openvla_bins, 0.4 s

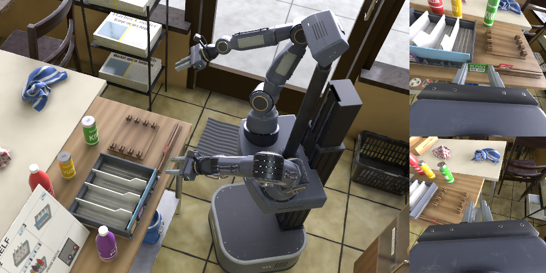R -111 -299 1880, -86 33 38, -3 -79 62, 16. L -134 118 1761, -85 4 53, 30 -79 54, 47. Base. Camera 2383, 8 -61 -79

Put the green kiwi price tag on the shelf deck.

128 128 128 128 128 128 38 90 175 82 133 129 129 97 128 128 128
